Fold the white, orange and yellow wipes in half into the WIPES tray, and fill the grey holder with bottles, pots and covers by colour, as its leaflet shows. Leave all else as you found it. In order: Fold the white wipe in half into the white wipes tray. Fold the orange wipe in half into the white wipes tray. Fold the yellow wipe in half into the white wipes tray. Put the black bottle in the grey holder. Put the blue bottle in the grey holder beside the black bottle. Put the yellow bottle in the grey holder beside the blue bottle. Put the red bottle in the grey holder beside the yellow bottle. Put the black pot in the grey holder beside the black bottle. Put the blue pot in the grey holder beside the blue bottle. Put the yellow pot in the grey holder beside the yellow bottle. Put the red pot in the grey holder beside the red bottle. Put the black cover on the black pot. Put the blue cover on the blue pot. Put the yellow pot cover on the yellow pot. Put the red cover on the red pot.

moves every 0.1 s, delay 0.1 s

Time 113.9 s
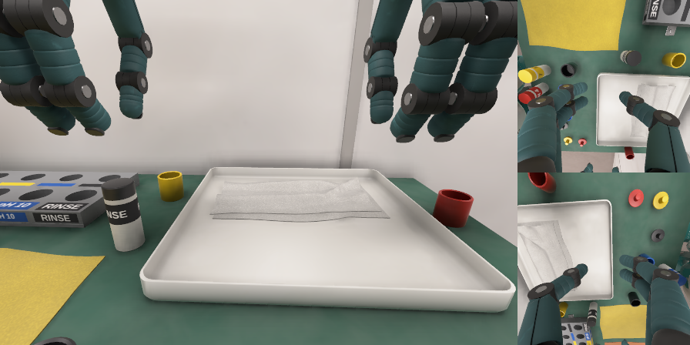C519 R525503296500600500494500400045t500468646i512530647m488531647e598443285 L473503299500600500506500600045t500531645i512469647m488469647e399440286 E500520

B498511499
R500500500 B497514499
B496516499
B496518499
L500500499 B495520499
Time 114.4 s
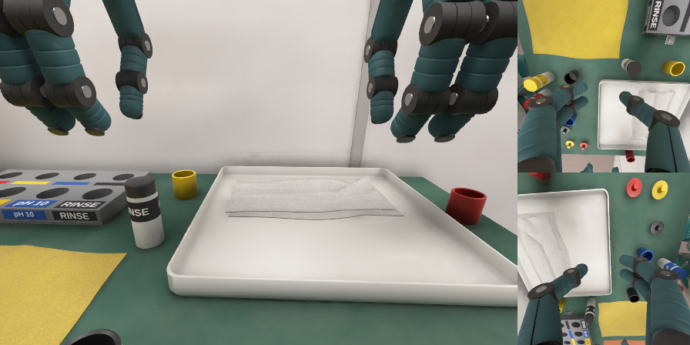C519 R525503296500600500494500400045t500468646i512530647m488531647e599443285 L473503299500600500506500600045t500531645i512469647m488469647e399440286 E500520

B495522499
B495524499
B494526499
B493528499
B493529499
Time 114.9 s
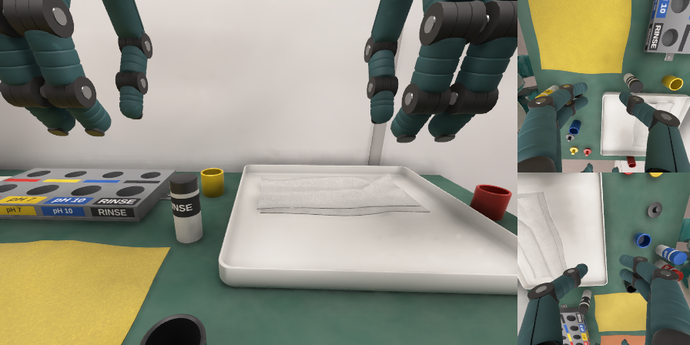C519 R525503296500600500494500400045t500468646i512530647m488531647e599443285 L473503298500600500506500600045t500531645i512469647m488469647e399440286 E500520

B493531499
B493533498
B492534498
B492535499
B492537499
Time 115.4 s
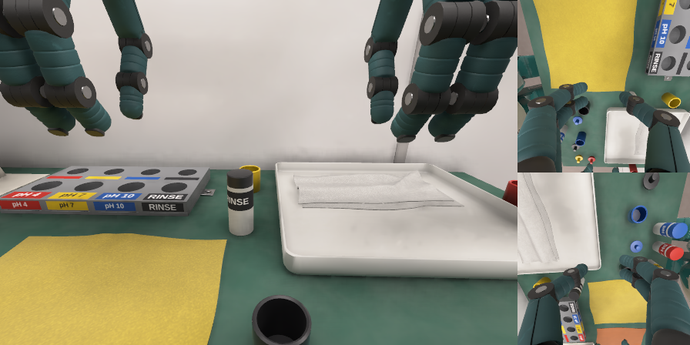C519 R525503296500600500494500400045t500468646i512530647m488531647e599443285 L473503298500600500506500600045t500531645i512469647m488469647e399440286 E500520

B491538498
B491538498
B491539498
B491540498
B491540498
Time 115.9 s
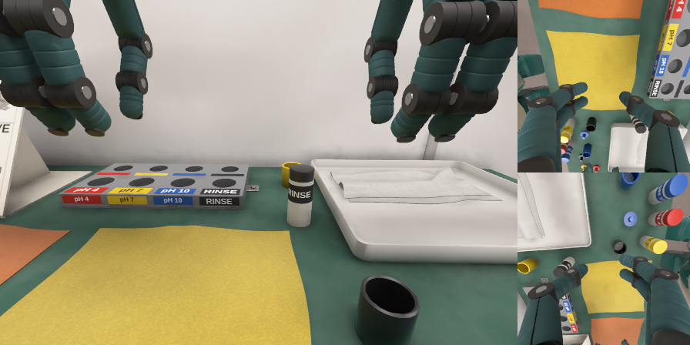C519 R525503296500600500494500400045t500468646i512530647m488531647e599443286 L473503298500600500506500600045t500531645i512469647m488469647e399440286 E500520

B491541499
B491541499
B490541498
B490541498
B491540498
